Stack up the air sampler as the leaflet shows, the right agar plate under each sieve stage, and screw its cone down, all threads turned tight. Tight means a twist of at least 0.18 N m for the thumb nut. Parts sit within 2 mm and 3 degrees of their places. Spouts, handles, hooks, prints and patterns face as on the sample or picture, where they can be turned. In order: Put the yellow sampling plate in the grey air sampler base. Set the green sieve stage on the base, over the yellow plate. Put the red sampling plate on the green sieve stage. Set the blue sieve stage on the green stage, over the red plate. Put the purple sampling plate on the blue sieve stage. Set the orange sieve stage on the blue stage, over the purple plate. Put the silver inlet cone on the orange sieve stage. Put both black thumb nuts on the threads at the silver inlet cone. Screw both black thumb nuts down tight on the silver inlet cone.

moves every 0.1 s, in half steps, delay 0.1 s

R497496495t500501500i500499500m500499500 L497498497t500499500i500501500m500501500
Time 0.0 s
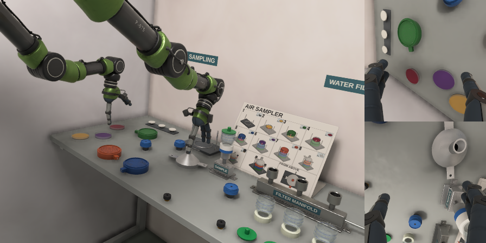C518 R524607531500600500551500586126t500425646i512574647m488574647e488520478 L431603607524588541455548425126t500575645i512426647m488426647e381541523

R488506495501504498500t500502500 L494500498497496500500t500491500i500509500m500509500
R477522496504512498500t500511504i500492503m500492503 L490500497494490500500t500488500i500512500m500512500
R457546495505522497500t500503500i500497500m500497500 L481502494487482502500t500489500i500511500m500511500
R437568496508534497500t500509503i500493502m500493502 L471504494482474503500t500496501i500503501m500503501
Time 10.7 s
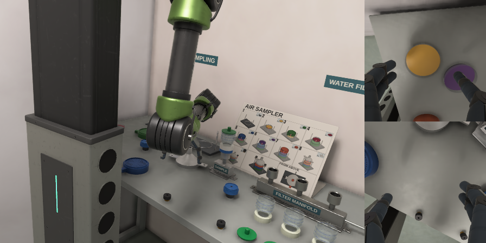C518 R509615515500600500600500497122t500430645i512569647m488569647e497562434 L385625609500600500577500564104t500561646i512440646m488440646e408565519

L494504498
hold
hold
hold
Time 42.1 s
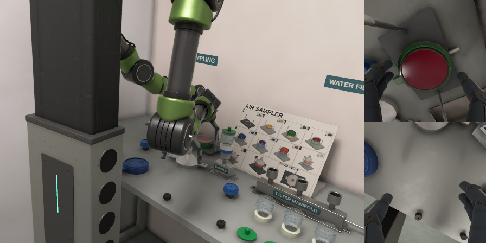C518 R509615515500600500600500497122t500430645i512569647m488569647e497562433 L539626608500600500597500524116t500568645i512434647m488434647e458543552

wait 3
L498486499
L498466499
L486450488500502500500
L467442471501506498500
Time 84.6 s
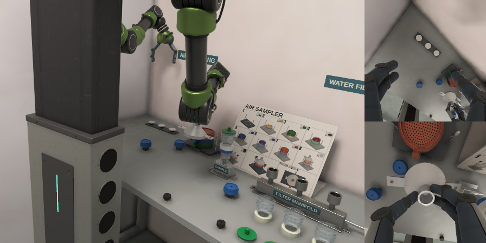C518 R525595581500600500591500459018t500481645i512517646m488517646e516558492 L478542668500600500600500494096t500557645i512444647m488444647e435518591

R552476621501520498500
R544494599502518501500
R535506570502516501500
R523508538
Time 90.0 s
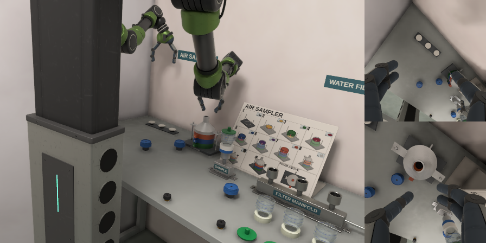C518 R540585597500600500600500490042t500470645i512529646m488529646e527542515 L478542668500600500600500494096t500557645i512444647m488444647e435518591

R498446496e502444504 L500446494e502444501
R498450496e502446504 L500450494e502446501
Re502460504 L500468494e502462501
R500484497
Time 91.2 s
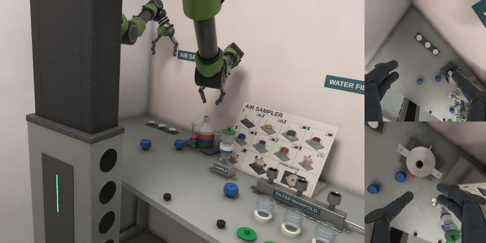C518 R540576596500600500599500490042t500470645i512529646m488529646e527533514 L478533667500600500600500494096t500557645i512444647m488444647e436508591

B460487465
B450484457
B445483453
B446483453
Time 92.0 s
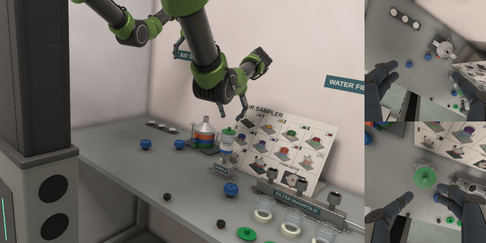C518 R554575536500600501595500469042t500470645i512529646m488529646e524532462 L509531618500600501596501472096t500557645i512444647m488444647e451508556

R501504511
hold
hold
hold
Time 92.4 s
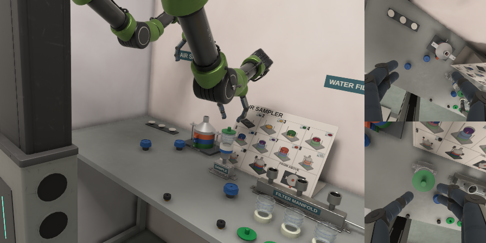C518 R555577539500600499595500468042t500470645i512529646m488529646e524532460 L510534622500600499596500472096t500557645i512444647m488444647e452508555

hold
hold
hold
hold
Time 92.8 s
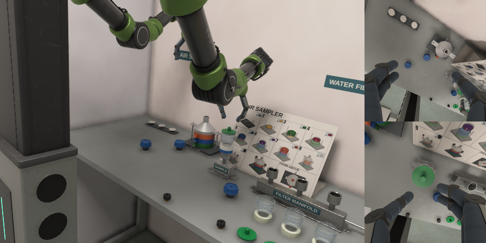C518 R554576536500600500595500468042t500470645i512529646m488529646e524533459 L509532619500600500596500472096t500557645i512444647m488444647e451509555

hold
hold
hold
hold
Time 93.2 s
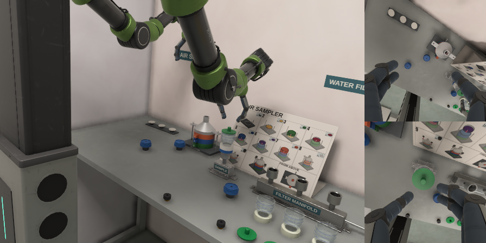C518 R555576538500600500595500468042t500470645i512529646m488529646e524533460 L510533620500600500596500472096t500557645i512444647m488444647e452508555

R494500474501504498500t500502500i500499500m500499500 L497506476t500492500i500507499m500506499
R491506452503506500500t500506499i500496500m500497500 L497522458t500487500i500511499m500511499
R485522419504512498500t500501500i500499500m500499500 L498542429t500487500i500511500m500511500
R481534394504514498500t500499500 L496556407t500488500i500513500m500513500
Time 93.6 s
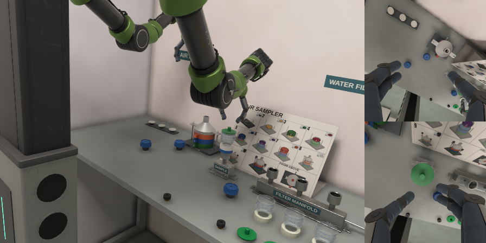C518 R554577533501600501594500467037t500473645i512527646m488527646e523535457 L509535616500600500596500472080t500549645i512451646m488451646e451511553

R477550377503514497500m500501500 L493566388t500488500i500513500m500513500
R476558371500512497500i500501500 L491568379500500503500t500488500i500512500m500512500
R478566370 L491570376t500489500i500512500m500512500
R478568373497508497500 L492572377t500497500i500502500m500502500
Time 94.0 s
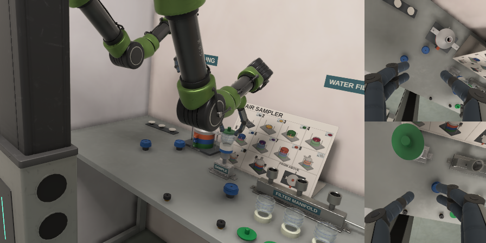C518 R550585514502600502591499460039t500471645i512527646m488528646e515546441 L509545599500600500596500472052t500535645i512465646m488465646e448526541

R478570373 L492574380t500498500i500502500m500502500
R478568373496506499500 L492572380t500498500i500501500m500501500
R478568373 L490572380t500494499i500505499m500505499
R479566371496502499500 L491572379t500499500i500501500m500501500
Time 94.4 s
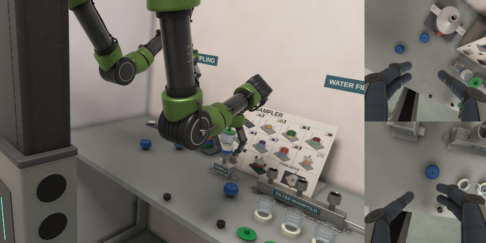C518 R547595496503600501590498457040t500471645i512528646m488528646e505553424 L508556582499600501596501472046t500531645i512468646m488468647e443539526

R479566371496502499500 L489572377t500496500i500503500m500503500
R481564372496502499500 L489570377t500501501
R481566372 L488570379499498502500t500497500
R482566374496500499500 L490572380t500501500
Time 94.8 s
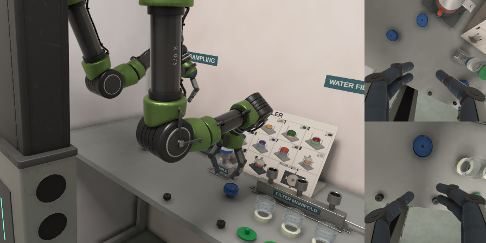C518 R544606475503600499590497456040t500471645i512528646m488528646e493555411 L506568563499600501596501472039t500528645i512471646m488471646e435548511

R482570377497500497500 L490572380500500503500t500501500
R484572383 L490572380
R487570407498500496500 L488570379
R490560436 L488570379
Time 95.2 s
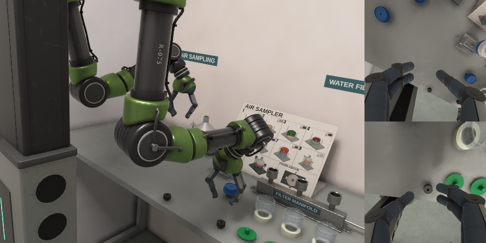C518 R542619453504600498589495455040t500471645i512528646m488528646e482555403 L505581541498600501596503472039t500529646i512472646m488472646e426553497

R493540465500498497500 L487572380
L488572382500500500500
L487572380
R498502499 L487572380500500503500
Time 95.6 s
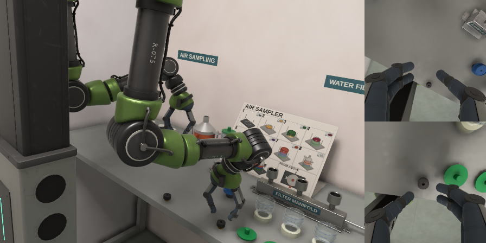C518 R541625447505600498590494456040t500471645i512528646m488528646e478554402 L503591524497600501596503472039t500529646i512472646m488472646e415555487

L487574380
L486574382
L486576382
L486578385500500500500
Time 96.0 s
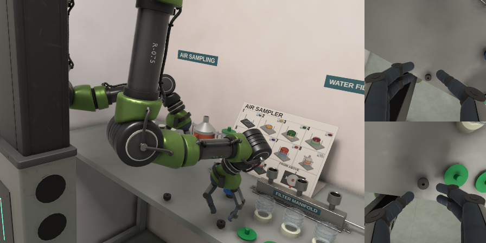C518 R541625447505600498590494456040t500471645i512528646m488528646e478554402 L501605502496600501596505472039t500529646i512472646m488472646e405555483

L486582390
L487584399500500503500
L490578423
L493566447
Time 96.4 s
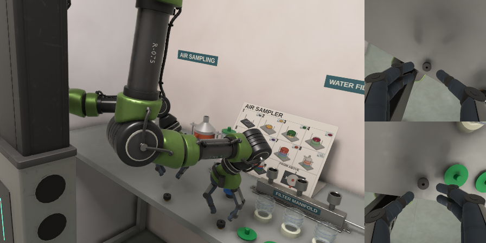C518 R541625447506600498590494456040t500471645i512528646m488528646e478555402 L499618485494600502596506473039t500529646i512472646m488472646e399555484

L496542470500500500500
hold
L498506496
hold
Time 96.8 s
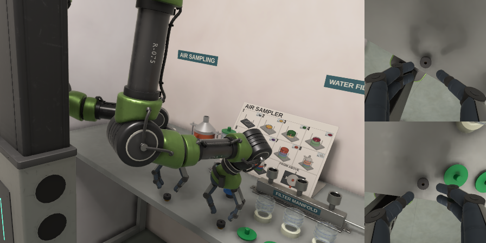C518 R541625447505600498590494456040t500471645i512528646m488528646e478555402 L499625480494600502596507473039t500529646i512472646m488472646e400555485

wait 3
L499500502
R499500502 L497500503
hold
hold
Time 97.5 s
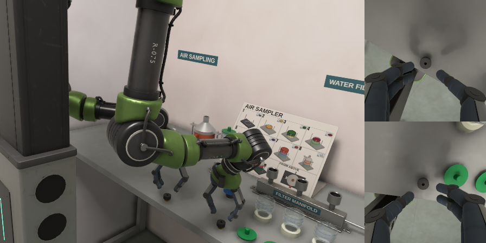C518 R541626447505600498590494456040t500471645i512528646m488528646e478555402 L499625480494600502596506473039t500529646i512472646m488472646e400555484

hold
R498504506t500504500i500496500m500496500 L499516502t500496500i500504500m500504500
R498512511498500499500t500503500i500498500m500498500 L500534506t500497499i500501500m500502500
R498522511t500508498i500494499m500495499 L500548506t500494498i500504499m500504499
R499532507t500501500i500499500m500499500 L499548504t500499500i500500501m500500501
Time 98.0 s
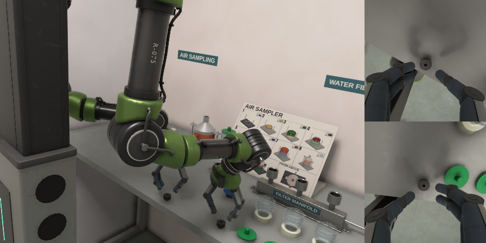C518 R541626448506600498590494456035t500473645i512526646m488526646e478555402 L499628480494600502596506472035t500526645i512474646m488474646e400555484

R500538503500500500500t500507498i500494499m500495499 L499540502t500497500i500502500m500502500
R498540499t500499501i500500501m500500501 L497528500t500501501
R498534499t500504500i500497500m500497500 L498516499t500498500i500502500
R497526497t500497502i500502501m500501501 Lt500501500m500501500
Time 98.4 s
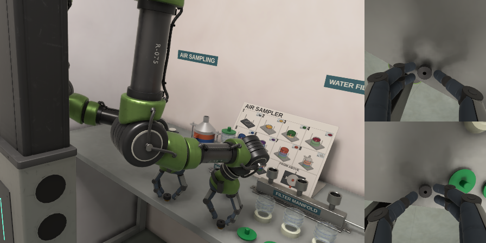C518 R541632449506600497590494456027t500479644i512522646m488522646e480555403 L499635481494600502596506472031t500524645i512475646m488476646e402555484

Rt500498501i500501500 Lt500501500
hold
hold
Rt500499500
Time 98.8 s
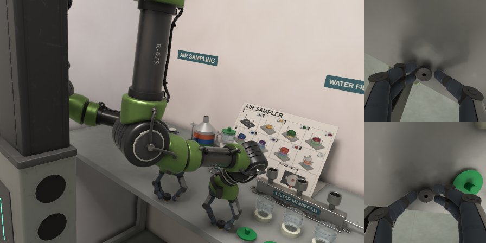C518 R541635449506600497590494456030t500476646i512523647m488523647e481555403 L499636481494600502596506473031t500525645i512477646m488477646e402555484

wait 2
Rt500505500i500495500m500495500 Lt500496500i500505500m500504500
hold
Rt500506500i500495500m500495500 Li500505500m500505500
Rt500506500i500495500m500495500 Lt500496500i500505500m500505500
Rt500506500i500495500m500495500 Lt500496500i500505500m500505500
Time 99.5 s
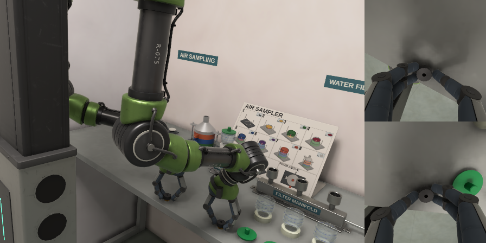C518 R541635449506600497590494456022t500480646i512519647m488519647e481555403 L499636481494600502596506473023t500521645i512481646m488480646e402555484

Rt500500499i500498500m500499500 Lt500496500i500505500m500505500
Rt500505497i500497498m500496498 Lt500501500i500501500m500501500
Rt500510496i500493497m500492497 Lt500495498i500504498m500503498
Rt500514494i500491496m500490496 Lt500490496i500507497m500507497
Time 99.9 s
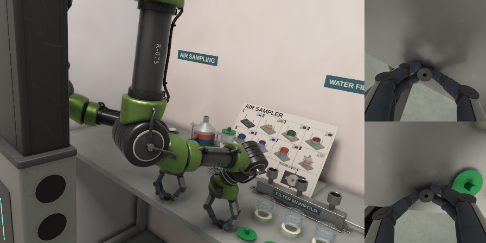C518 R541635449506600497590494456019t500481646i512517647m488517647e481555403 L499636481494600502596506473019t500520646i512484647m488483647e402555484

Rt500513495i500491497 Lt500487495i500509497m500509497
R497492500 L497494500i500509497
R497478500i500490497m500490496 L497482500
R490460502500498500500 L497468500m500509497
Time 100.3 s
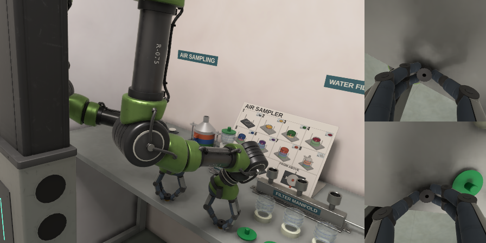C518 R541635449506600497590494456016t500484645i512517646m488517647e481555403 L499635481494600502596506473016t500518644i512484646m488484646e402555484

R478444507502494501500 L498456499
R459440514502488504500 L498458499
R438448523502484507500 L498470499
R430460527503484508500
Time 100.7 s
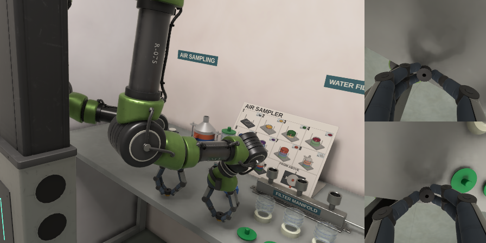C518 R538628450505600498591494459016t500484645i512517646m488517646e478555401 L499630481494600502596506473016t500518644i512484646m488484646e401555484

R435474523503488508500
R454482516503492508500
hold
hold
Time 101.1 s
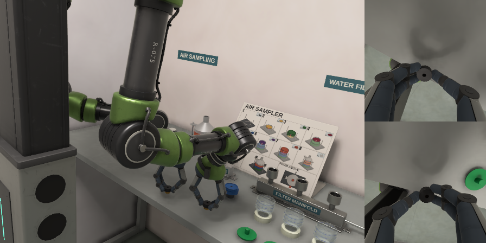C518 R528623454501600499594499466016t500484645i512517646m488517646e476554397 L499628481494600502596506473016t500518644i512484646m488484646e400555484

hold
R497500500
hold
hold
B505505500
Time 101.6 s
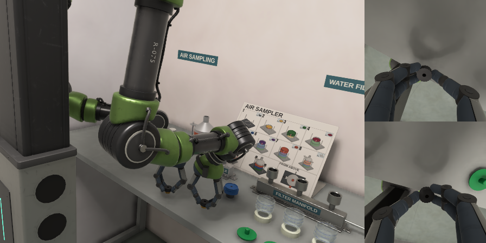C518 R527622455499600500594500466016t500484645i512517646m488517646e476554397 L499628481494600502596506473016t500518644i512484646m488484646e400555484

R498498499 B512513500
B522523500
B530532499
R498500511 B537540499
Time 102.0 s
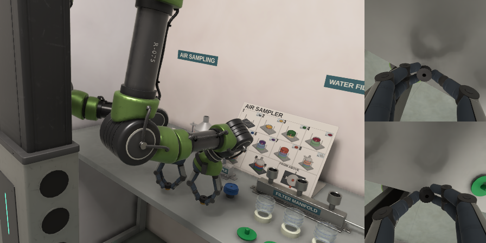C518 R526622460499600501594501466016t500484645i512517646m488517646e475554404 L499628486494600503596506473016t500518644i512484646m488484646e400555491

B541545499
Rt500511496i500490496 B544547500
B544547500
B542546500
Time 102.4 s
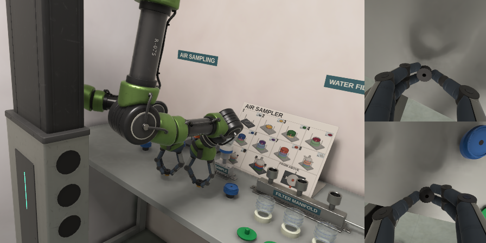C518 R525622486500600500594500466016t500484645i512517646m488517646e474554428 L497628513494600502596506472016t500518644i512484646m488484646e399555516

B539542499
B535537499
B528530499
B519521500
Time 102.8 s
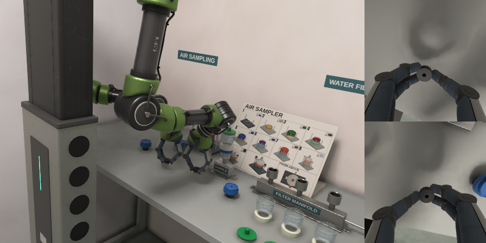C518 R523622513500600500594500466016t500483645i512517646m488517646e472554453 L496628540494600502596506472016t500518644i512484646m488484646e397555540

B510511500
hold
hold
hold
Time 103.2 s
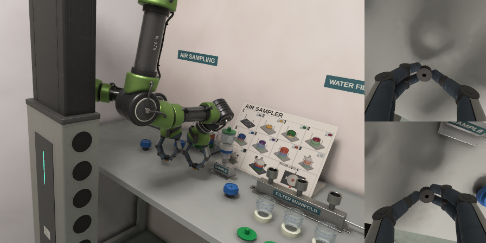C518 R523622518500600500594500466016t500483645i512517646m488517646e471554461 L495628545494600502596506472016t500518644i512484646m488484646e397555549

hold
hold
hold
hold
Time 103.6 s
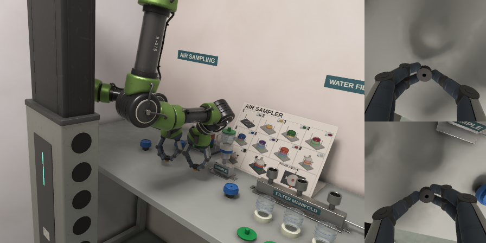C518 R523622517499600500594501466016t500483645i512517646m488517646e472554461 L495628544494600502596506472016t500518644i512484646m488484646e397555548

hold
hold
Lt500490497i500510496m500510496
hold
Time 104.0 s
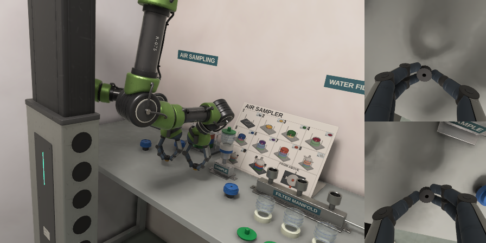C518 R523622518499600500594500466016t500483645i512517646m488517646e472554461 L495628545494600502596506472016t500518644i512484646m488484646e397555548

hold
hold
R499502507500492497500 L503492518500498500500
R498504514501482496500 L510484538500496500500
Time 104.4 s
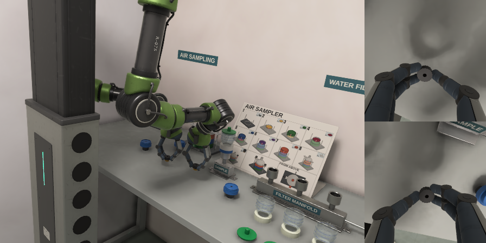C518 R523622518499600500594500466016t500483645i512517646m488517646e472554461 L495628545494600502596506472016t500518645i512485646m488485646e397555548

R499506526502470494500 L521468571500492500500
R500508534502460491500 L530458594500488500500
R500510540503454490500 L535450612500486500500
R501512545503450490500 L537448619500484500500
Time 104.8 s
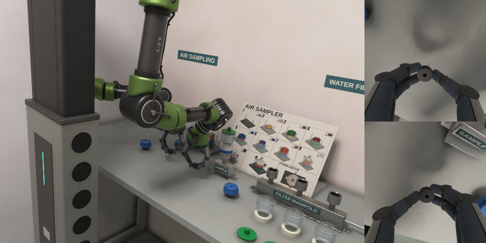C518 R523624522503600501598497482016t500483645i512517646m488517646e474554462 L499623556494600501597506477016t500518645i512485646m488485646e400555547

R501512545503450490500 L539446623500484500500
R501512545503450490500 L539444623501486498500
R500510543505450488500 L539444623501486498500
R500508543505450488500 L537444622501486498500i500509497m500508497
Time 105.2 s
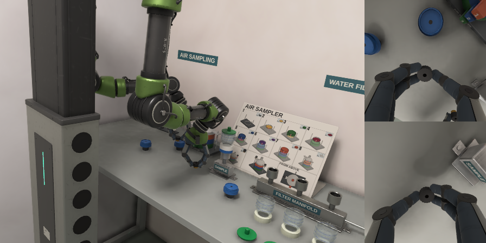C518 R524626530508600504599491510016t500483645i512517646m488517646e480555464 L506615576494600500599506485016t500518645i512485646m488485646e409555549

R502508541505450488500 L538446625502486501500
R503508542505452488500 L539446623502484501500
R503508542503452490500 L540448625500484500500
R503506542503452490500 L543452624501484498500
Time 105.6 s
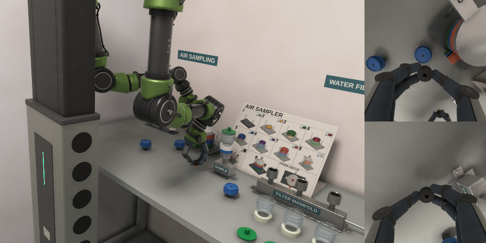C518 R525627537513599510592484537016t500483645i512517646m488517646e483555468 L512606596494600500600506493016t500518645i512485646m488485646e420554555

R504504541503450490500 L547458623501484498500
R506504539505450491500 L550468617503484500500
R506502539504450493500 L545480594502486501500
R507502538502450491500t500510497i500490496m500489496 L535490570502488501500
